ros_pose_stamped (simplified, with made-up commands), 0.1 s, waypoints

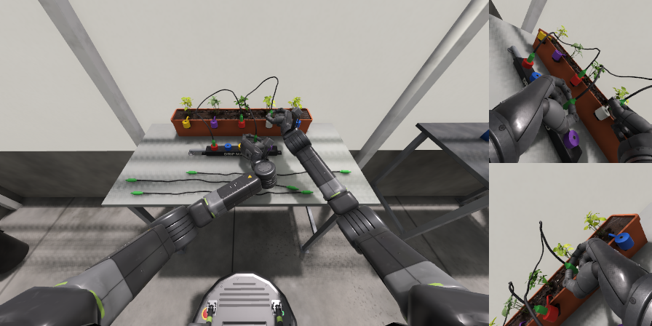R 734 -109 143, 66 74 -14, 75 -67 0, 2, tips 18 34 106, 20 57 107, 7 45 62, -10 44 56, -22 42 51. L 642 -54 83, 89 -39 -23, -41 -91 0, 0, tips 20 -37 106, 22 -60 107, 6 -45 63, -10 -43 56, -22 -42 50. Base. Head 0 45. Camera 105 -2 532, 66 0 -75, 0 -100 0
right_pose: {position: {x: 0.7344, y: -0.1094, z: 0.1428}, orientation: {x: -0.689, y: -0.307, z: -0.599, w: 0.269}}
right_gripper: {position: 0.0021}
right_thumb: {thumb_x: 0.0180, thumb_y: 0.0338, thumb_z: 0.1063}
right_index: {index_x: 0.0196, index_y: 0.0567, index_z: 0.1066}
right_middle: {middle_x: 0.0067, middle_y: 0.0450, middle_z: 0.0623}
right_ring: {ring_x: -0.0098, ring_y: 0.0439, ring_z: 0.0558}
right_little: {little_x: -0.0217, little_y: 0.0420, little_z: 0.0505}
left_pose: {position: {x: 0.6424, y: -0.0539, z: 0.0826}, orientation: {x: 0.767, y: -0.164, z: 0.607, w: 0.127}}
left_gripper: {position: 0.0000}
left_thumb: {thumb_x: 0.0204, thumb_y: -0.0373, thumb_z: 0.1055}
left_index: {index_x: 0.0216, index_y: -0.0597, index_z: 0.1072}
left_middle: {middle_x: 0.0060, middle_y: -0.0448, middle_z: 0.0625}
left_ring: {ring_x: -0.0104, ring_y: -0.0433, ring_z: 0.0558}
left_little: {little_x: -0.0218, little_y: -0.0417, little_z: 0.0505}
base: {forward: 0.0000, left: 0.0000, turn_left: 0.000}
head: {pan: -0.002, tilt: 0.785}

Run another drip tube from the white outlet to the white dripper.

right_pose: {position: {x: 0.7357, y: -0.1083, z: 0.1310}, orientation: {x: -0.685, y: -0.304, z: -0.604, w: 0.272}}
right_gripper: {position: 0.0000}
right_thumb: {thumb_x: 0.0184, thumb_y: 0.0456, thumb_z: 0.1007}
right_index: {index_x: 0.0217, index_y: 0.0419, index_z: 0.0956}
right_middle: {middle_x: 0.0067, middle_y: 0.0450, middle_z: 0.0624}
right_ring: {ring_x: -0.0099, ring_y: 0.0439, ring_z: 0.0558}
right_little: {little_x: -0.0214, little_y: 0.0420, little_z: 0.0506}
left_pose: {position: {x: 0.6429, y: -0.0548, z: 0.0701}, orientation: {x: 0.767, y: -0.166, z: 0.606, w: 0.128}}
left_thumb: {thumb_x: 0.0228, thumb_y: -0.0515, thumb_z: 0.0978}
left_index: {index_x: 0.0210, index_y: -0.0461, index_z: 0.0983}
left_middle: {middle_x: 0.0060, middle_y: -0.0448, middle_z: 0.0624}
left_ring: {ring_x: -0.0097, ring_y: -0.0427, ring_z: 0.0556}
left_little: {little_x: -0.0210, little_y: -0.0408, little_z: 0.0512}
base: {forward: -0.0001, left: 0.0004, turn_left: 0.000}
head: {pan: -0.007, tilt: 0.781}
